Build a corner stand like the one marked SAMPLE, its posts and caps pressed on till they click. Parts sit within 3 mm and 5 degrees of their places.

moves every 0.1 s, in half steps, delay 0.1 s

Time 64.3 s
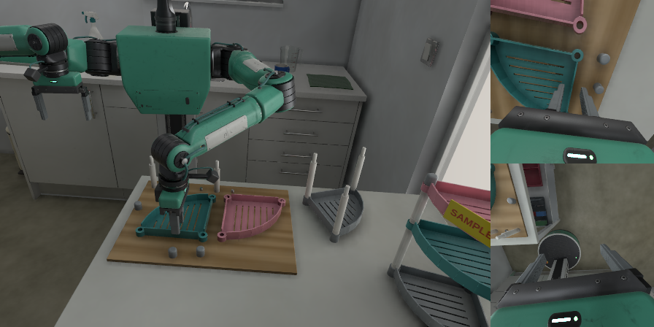C532 R371607466500600501400500490110e285565497 L459651405501600499494499400032e522581473

hold
hold
L504498504
L506498504
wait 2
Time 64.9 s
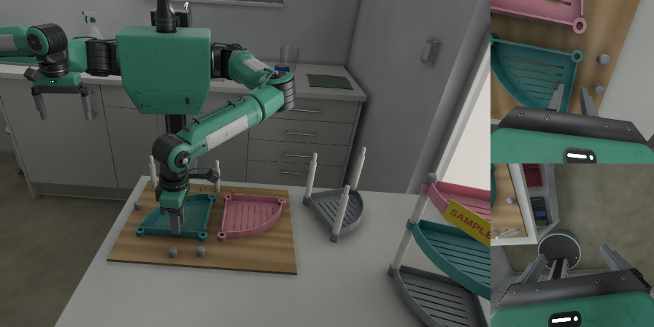C532 R371607466500600501400501490110e285565497 L460651405501600499494499400032e523580473

hold
L502516504
L502534504e490514495
L502534502e490516495
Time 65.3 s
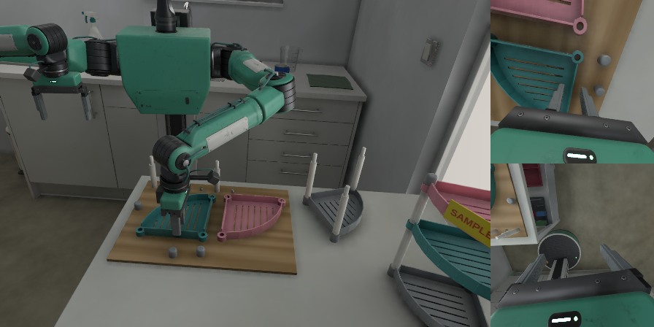C532 R371607466500600501400501490110e285565497 L460653405501600499494499400032e523581473

L500522502
L502512504
hold
hold
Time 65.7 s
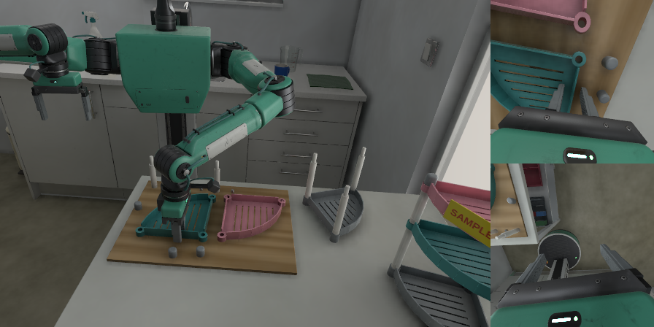C532 R371607466500600501400501490110e285564497 L460658405501600499494499400032e522584473

L500498502500500500468
hold
hold
hold
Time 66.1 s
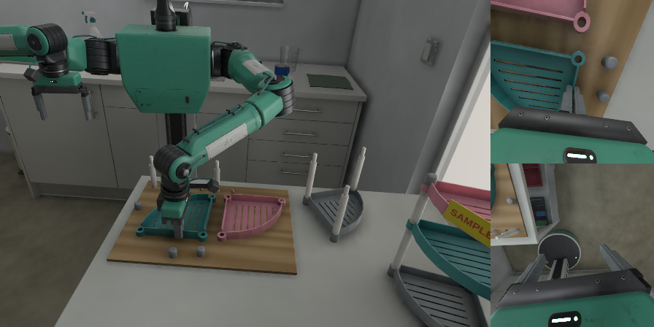C532 R371607466500600501400501490110e285564497 L460658405501600499494499400002e522584473

hold
hold
L502480502
L504458502500502500500
L512434507500508500500
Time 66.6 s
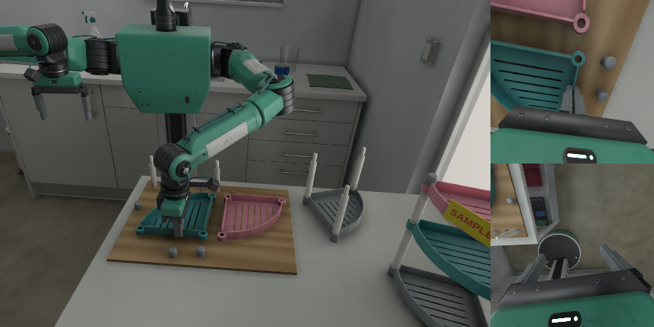C532 R371607466500600501400501490110e285564497 L460654405501600499493499400002e522582473

L525422512500516500500
L539426515500526500500e533462516
L549438519502534500500
L552448523502536500500
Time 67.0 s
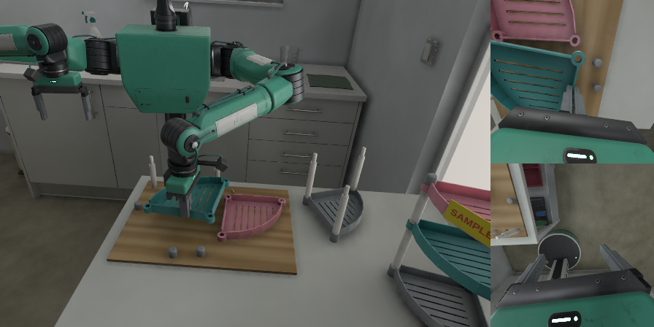C532 R371607466500600501400501490110e285564497 L468639408501600499475499403002e530574477

L551456521500536500500
L551460521500536500500
L550464523502536500500
L552464523502536500500
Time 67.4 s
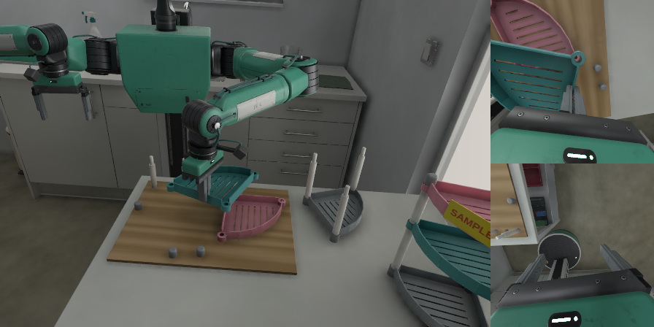C532 R372607466500600501400501490110e285564497 L479630412501600498449499414002e541571483

L551466521502536500500e536488526
L551470521500536500500e534486526
L552470523500536500500
L552472523502536500500
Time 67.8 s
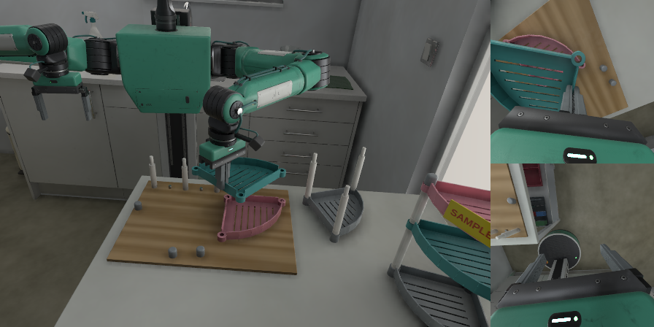C532 R372607466500600501400501490110e285564497 L490624417500600498427499431002e550568489

L551472521502536500500
L551474521500538500500
L549474521500536500500
L550474523500536498500
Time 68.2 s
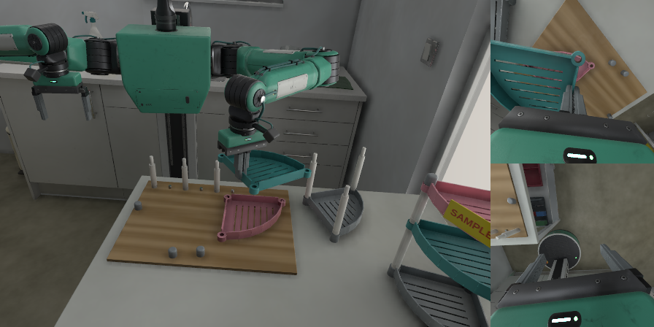C532 R372607466500600501400500490110e285564497 L501618421500600499411499454002e557568496

L552476523500536498500e528492530
L551478521500536500500
L549478521502536500500
L550478523502536500500
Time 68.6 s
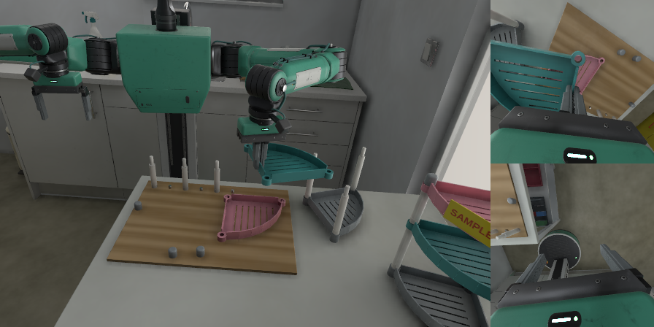C532 R372607466500600501400500490110e285564497 L512614425500600499402499481002e564567503

L549478521500536500500
L551480521500536498500
L551482521500536498500
L550482523500536500500e520498529
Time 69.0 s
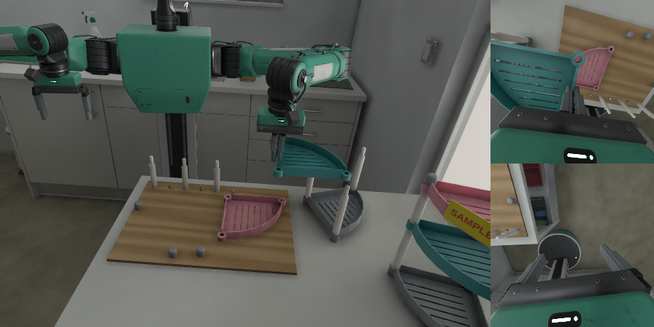C532 R372607466500600501400500490110e285564497 L523610430500600499400500508002e569568511

L550482523500536500500e518496527
L549482521500536498500
L549484521500536498500
L550486523500536500500
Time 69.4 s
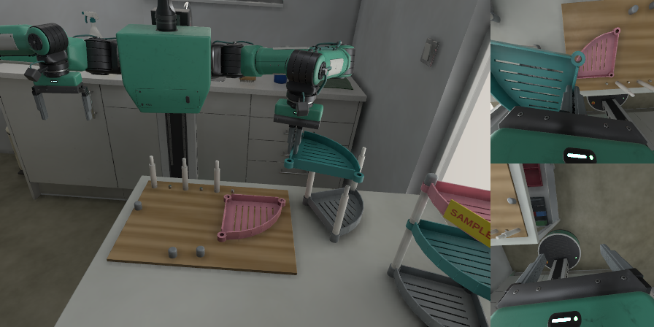C532 R372607466500600501400500490110e285564497 L534607434500600499407500536002e574568518

L549486521500536500500
L549486521500536498500
L550488523500536498500
L549490521500536500500
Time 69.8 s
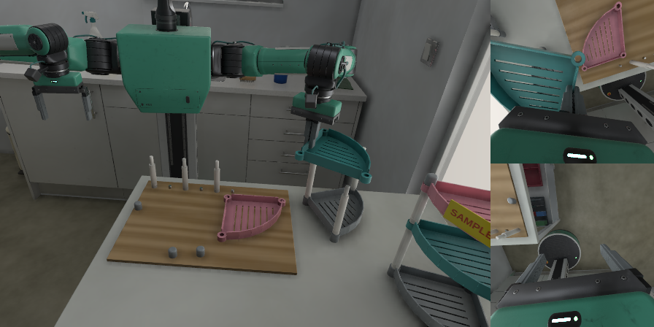C532 R372607466500600501400500490110e285564497 L545604439500600499420500560002e578569524

L549492521500536500500e512500525
L549494521500536498500
L550494523498536498500
L550500523498536500500
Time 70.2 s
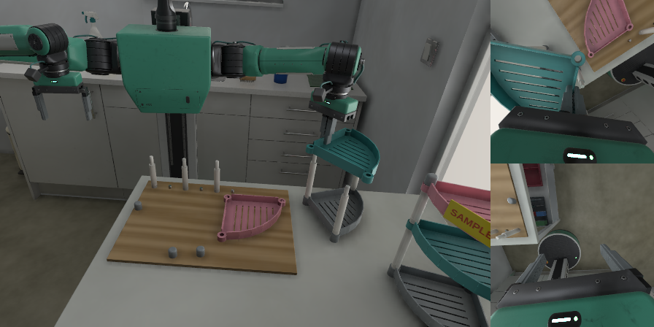C532 R372607466500600501400500490110e285564497 L555603442500600499437500577002e580570529

L549504521500536500500
L547512521500536498500
L543520519500534498500
L531528514498522500500
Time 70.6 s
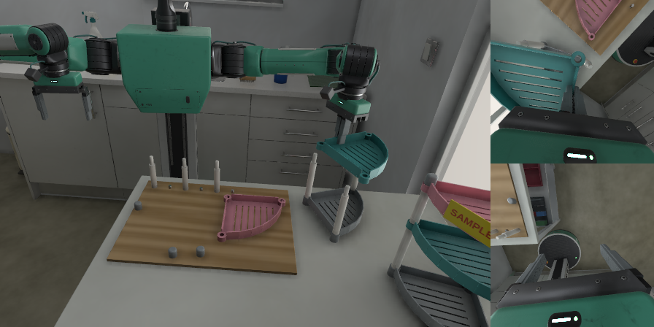C532 R372607466500600501400500490110e285564497 L567607447500600499463500593002e583573537

L517530509498512500500
L506518506500506500500
hold
L496498502
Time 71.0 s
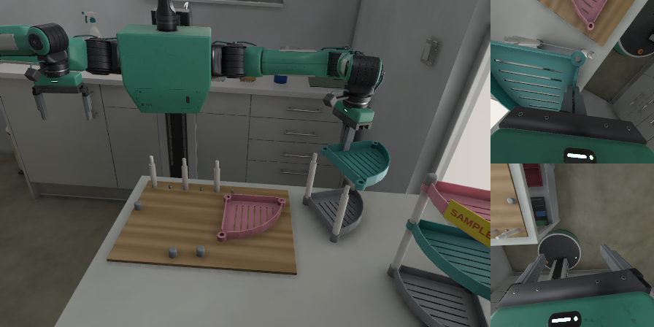C532 R372607466500600501400500490110e285564497 L570611448499600499469500595002e584575539

hold
L496498504
L489498519
L482498531
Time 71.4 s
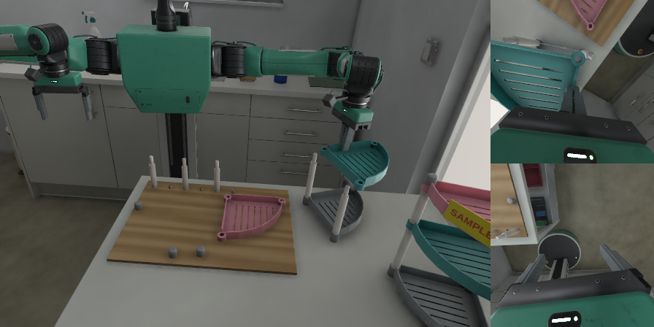C532 R372607466500600501400500490110e285564497 L569611449499600499469500595002e584575539

L482502535500502500500
L484506527
L489510517
L494512506
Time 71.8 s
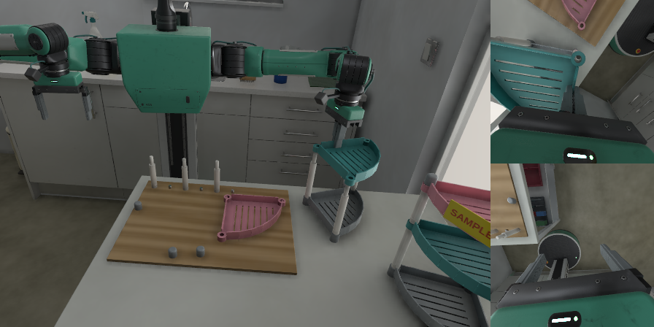C532 R372607466500600501400500490110e285564497 L566613455499600499469500595002e586577545

L498512502
L500510502
L500510502e500496502
L498510502
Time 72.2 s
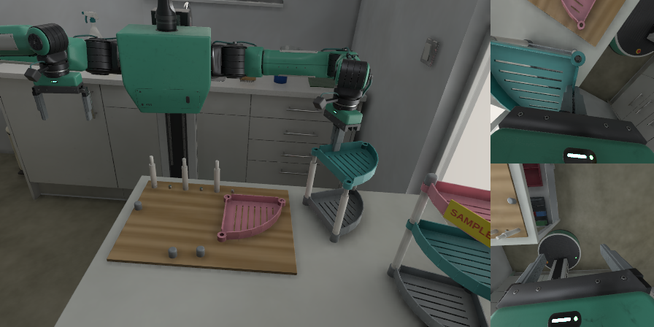C532 R372607466500600501400500490110e285564497 L566617455499600500469500595002e586577545

hold
L498500502
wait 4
L496496502
L494496502
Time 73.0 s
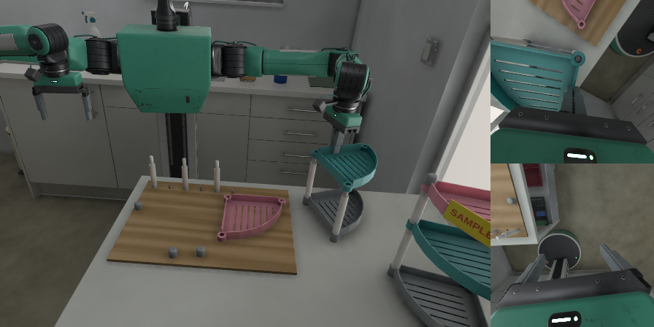C532 R372607466500600501400500490110e285564497 L566617455499600500469500595002e586577545

hold
hold
hold
L498508502
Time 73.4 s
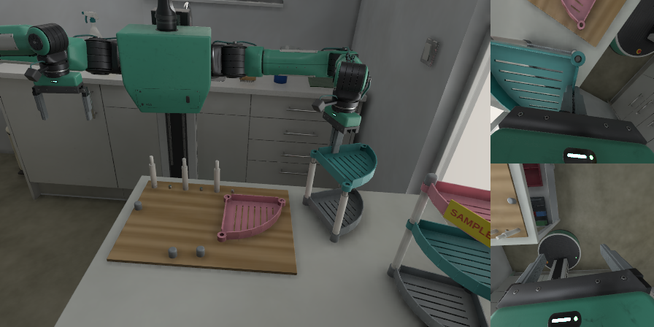C532 R372607466500600501400500490110e285564497 L565617455499600500469500595002e586577545

L498518502
L498520502
L498514502
L498508502
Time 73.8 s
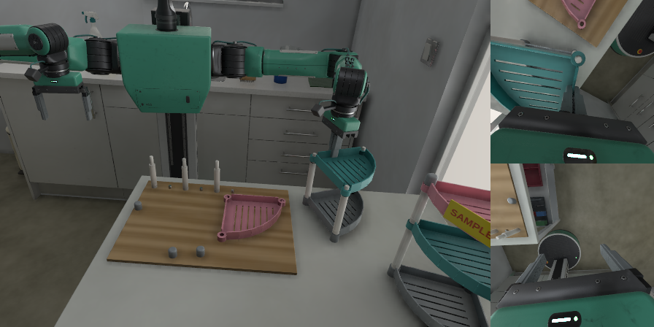C532 R372607466500600501400500490110e285564497 L565622455499600500469500595002e586578546

hold
L496498502
hold
L496498502500500500530
hold
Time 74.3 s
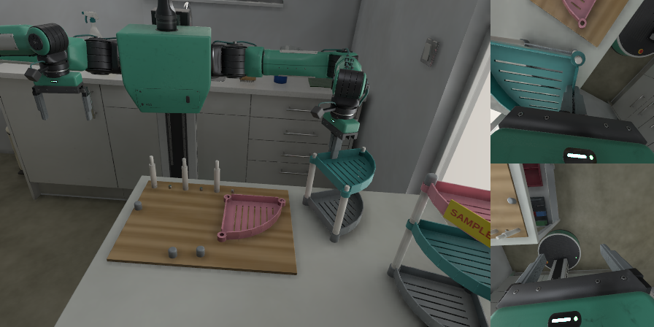C532 R372607466500600501400500490110e285564497 L565622455500600499469500595010e586578546

hold
hold
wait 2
L498476502
L496454502
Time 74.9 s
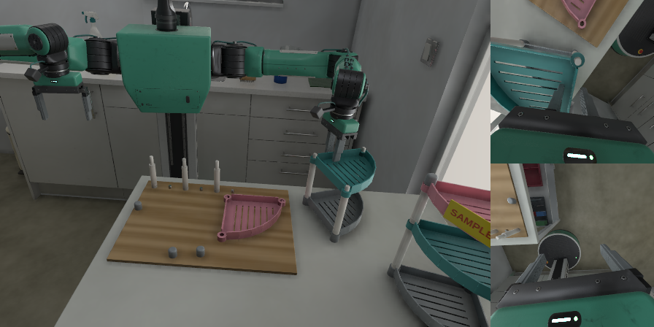C532 R372607466500600501400500490110e285564497 L565622455499600499469500595032e586578546

L478448503500492500500
L456454503500482500500
L432468504500474500500
L414480506500466500500e490484471
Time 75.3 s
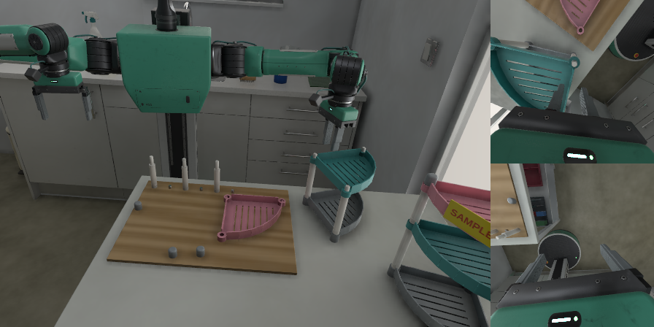C532 R372607466500600501400500490110e285564497 L559612455499600499460500592032e585575542

L408490506500464500500e490484471
L406494506500462500503e488486465
L408500506500462500500e485486461
L408504506500464502504
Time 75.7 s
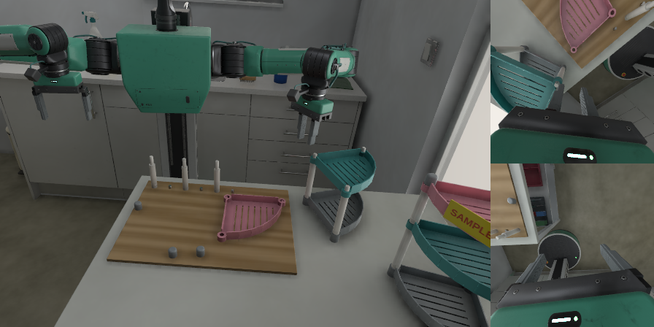C532 R372607466500600501400500490110e285564497 L541610456500600499440501580033e583573538

L410506506500464502500
L410508506500462500500
L408510506500462500500
L406512506500462502500e473484448
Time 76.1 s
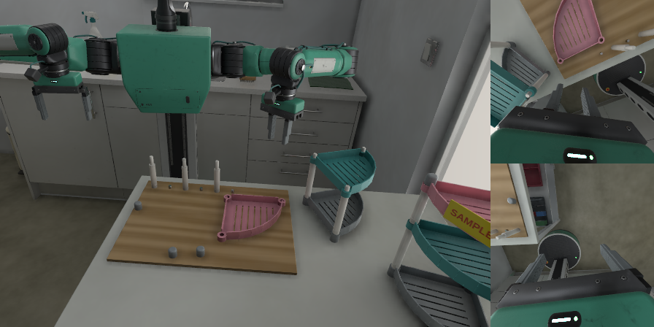C532 R372607466500600501400500490110e285564497 L519612457500600499418501557037e578570526

L408516506500462502500
L410518506498462500500
L410522506498462500500
L410526506500462502500
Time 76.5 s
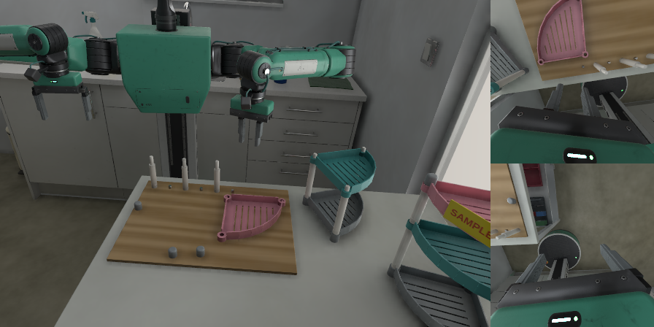C532 R372607466500600501400500490110e285564497 L501616457500600498406501535037e573568517

L414534506500464502500e456496441
L424540505500468502500e456496447
L452542505500480500500e474512464
L480540505498492500500e489518483
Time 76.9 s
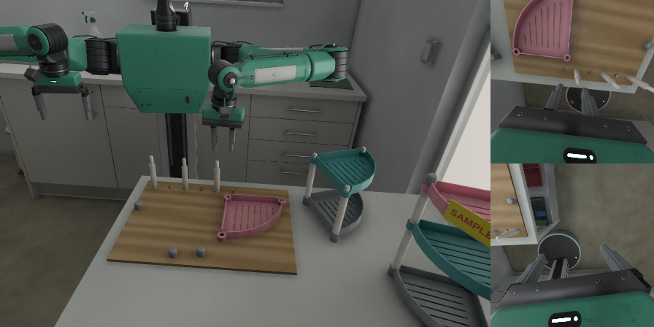C532 R372607466500600501400500490110e285564497 L481624458500600499400500507037e563568502

L496524504
hold
hold
hold
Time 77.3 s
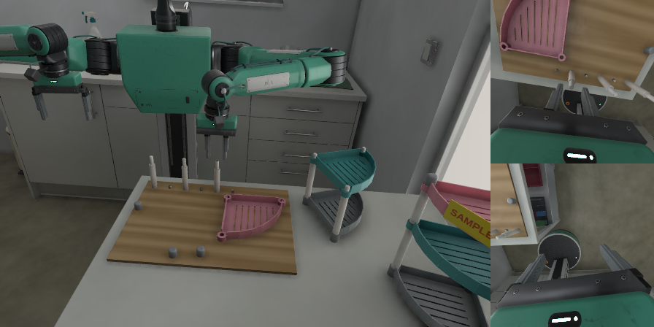C532 R372607466500600501400500490110e285565497 L480629458500600498400500505037e563569502

hold
hold
L502498502
L504500502
hold
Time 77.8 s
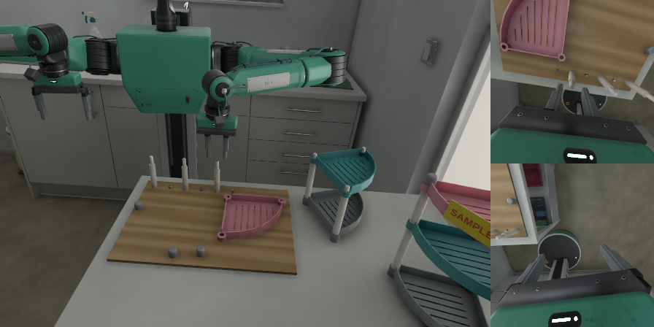C532 R372607466500600501400500490110e285565497 L480629458500600498400500505037e563569502

hold
hold
L500518502
L500542502
L500562502502500500500
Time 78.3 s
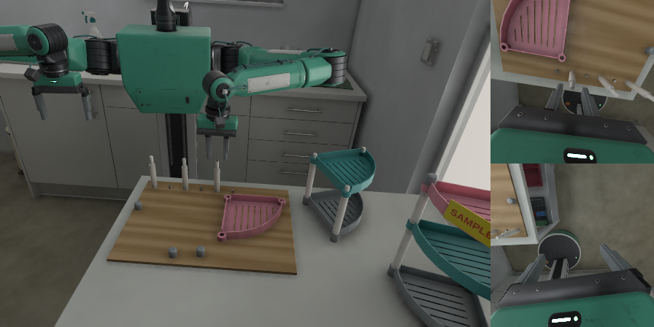C532 R372607466500600501400500490110e285565497 L481632458500600498400500505037e563571502

L500572502
L502570502
L500560502e495524492
L500542504
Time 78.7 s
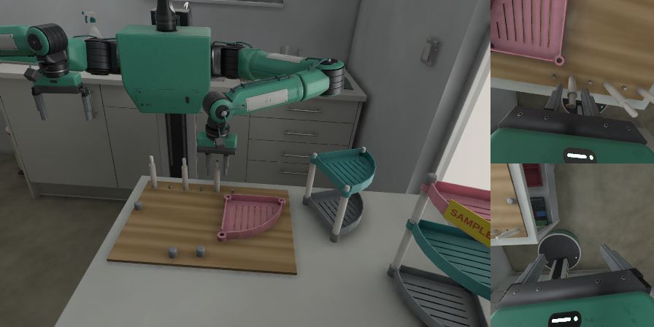C532 R372607466500600501400500490110e285565497 L481645458500600499400500505037e563577500

L500524504
L500510502
hold
hold
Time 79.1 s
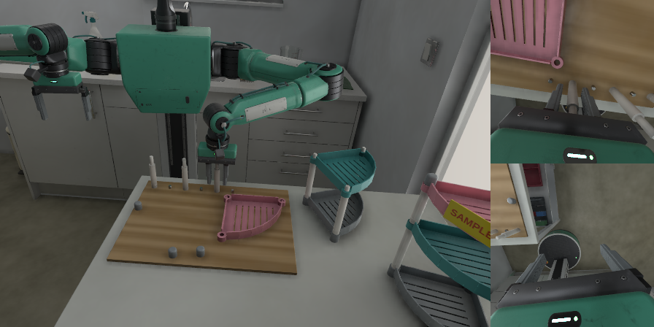C532 R372607466500600501400500490110e285564497 L481652458500600499400500505037e562580500

L500498502500500500463
hold
hold
hold
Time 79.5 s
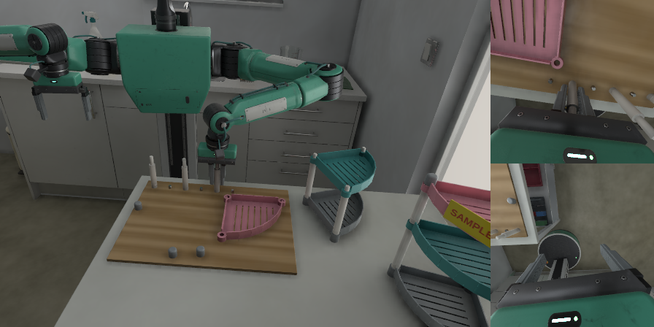C532 R372607466500600501400500490110e285564497 L481652458500600499400500505017e562580500

hold
hold
L500480502
L504460502
L526446502
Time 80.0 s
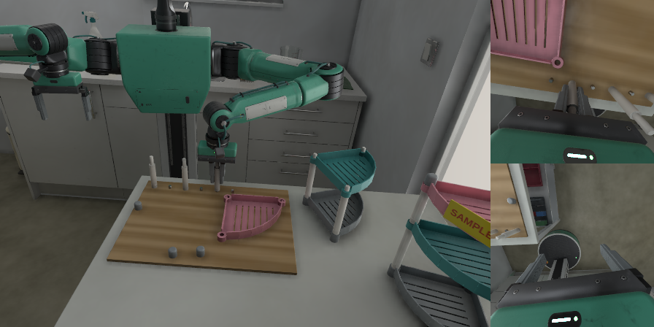C532 R372607466500600501400500490110e285564497 L481649458500600499400500505017e562579500

L550440505
L571438505
L584440504e546480565
L590444504e543482567
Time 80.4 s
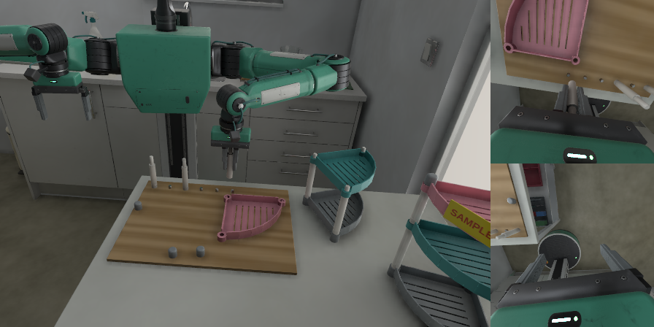C532 R372607466500600501400500490110e285564497 L495635458500600499400500505017e572574512

L590448504e538488566
L592450504e534496564
L594452504e530498562
L595454506e528500562
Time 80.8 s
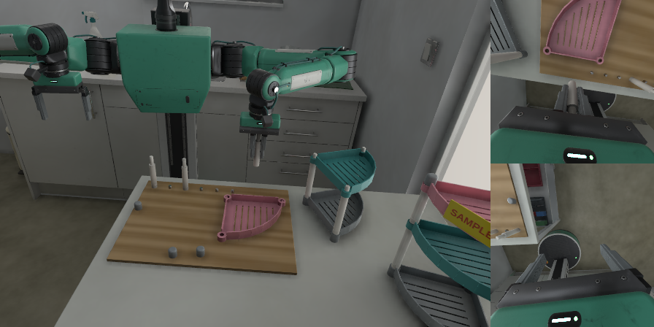C532 R372607466500600501400500490110e285564497 L516624459499600499400500505017e580572528

L593454506e522500555
L592454504
L594456504
L594458504
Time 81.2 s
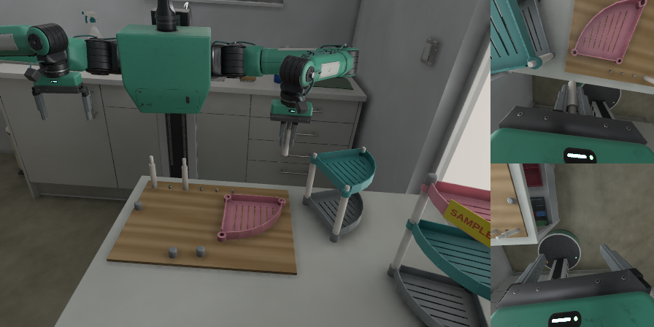C532 R372607466500600501400500490110e285565497 L536615460499600499400499505017e584573540

L594458504
L595460506
L597462506
L599464506e503494520
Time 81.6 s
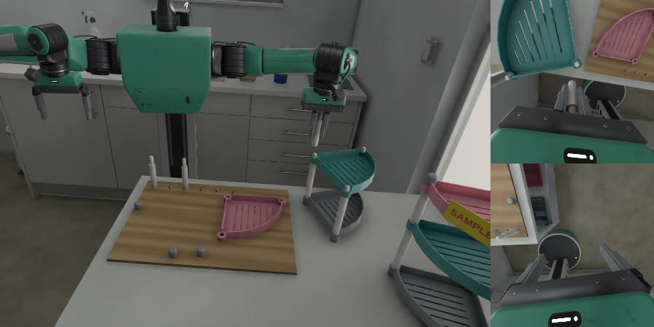C532 R372607466500600501400500490110e285565497 L558606461499600499400499505017e586575548

L598464504
L598466504
L597474506
L586486504
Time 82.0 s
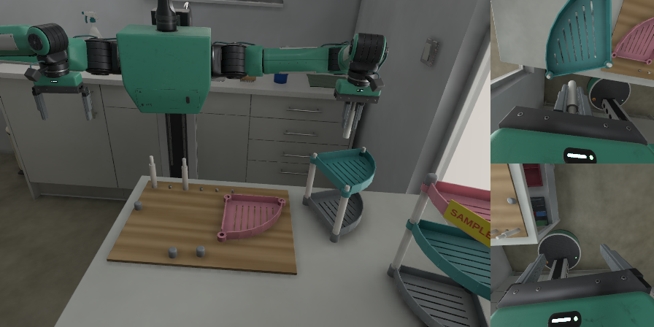C532 R372607466500600501400500490110e285565497 L580600462499600499400499505017e587574551

L574498503
L544514503
L516524503
L500516502
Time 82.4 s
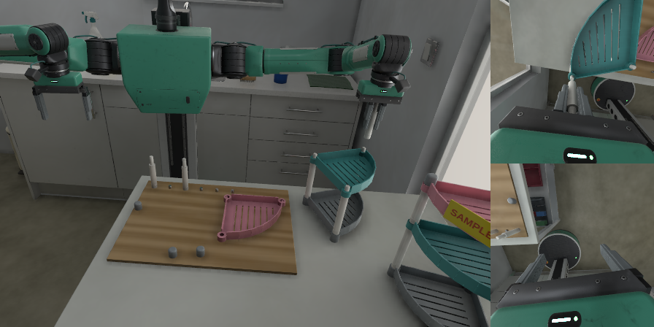C532 R372607466500600501400500490110e285565497 L591602462500600499400500505017e587575552

hold
hold
L498498502
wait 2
L496498502
hold
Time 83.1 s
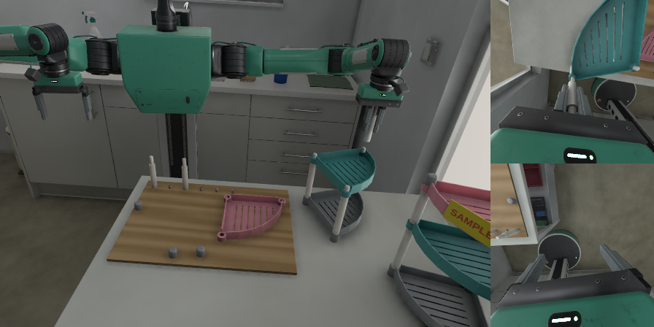C532 R372607466500600501400500490110e285565497 L591603462500600499400500505017e587576552

L496496502
hold
hold
hold
L496514502
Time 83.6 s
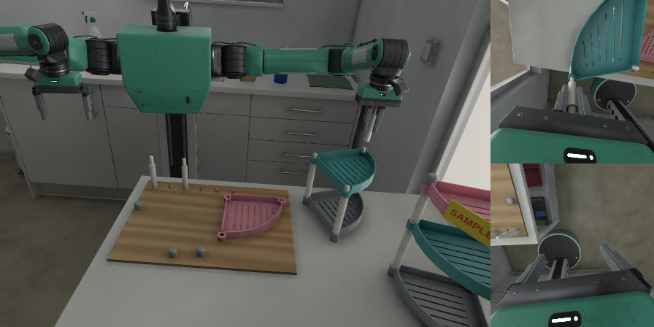C532 R372607466500600501400500490110e285565497 L590603462500600499400500505017e587576552

L496528502
L498526502
L498518502
L498514502
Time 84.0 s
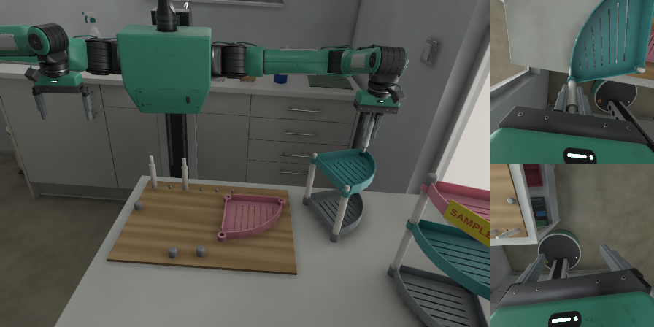C532 R372607466500600501400500490110e285565497 L590609462500600499400500505017e587577553

L498512502
L498506502
hold
hold
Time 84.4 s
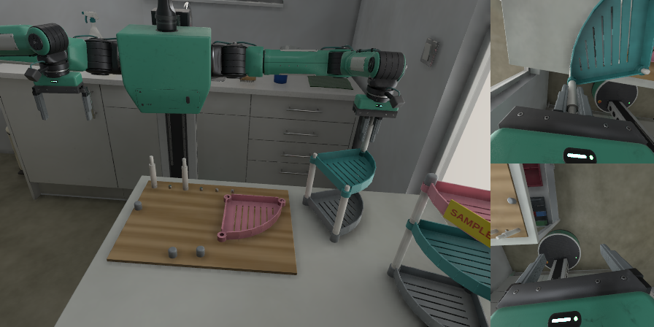C532 R372607466500600501400500490110e285565497 L590611462500600499400500505017e587578554

L498508502
L498520502
L498524502
L498530502
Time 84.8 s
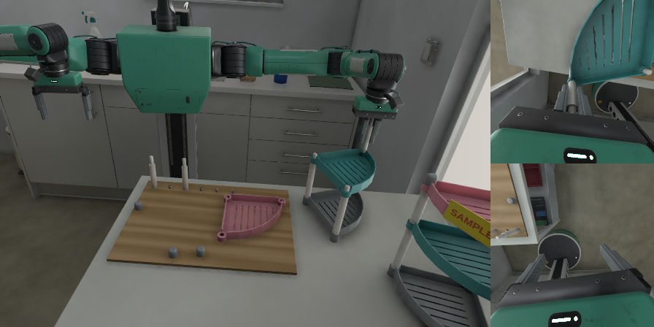C532 R371607467500600500400501490110e285565497 L590612463501600499400501505017e587578554

L500532502
L500530500
L500518500e500498500
L500506502e500496498
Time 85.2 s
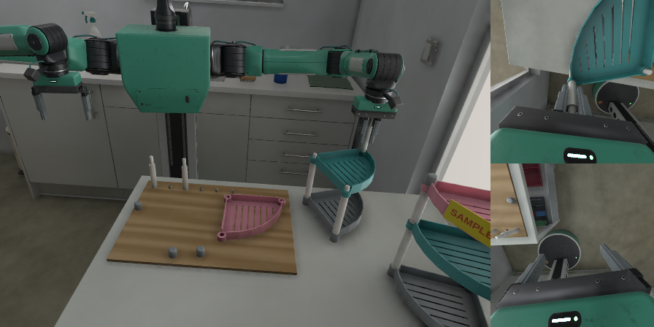C532 R371607466500600501400501490110e285565497 L590612463501600499400501505017e587578554

L500494502e500496498
L498486502e500496496
L496484502e500496494
Le498494498
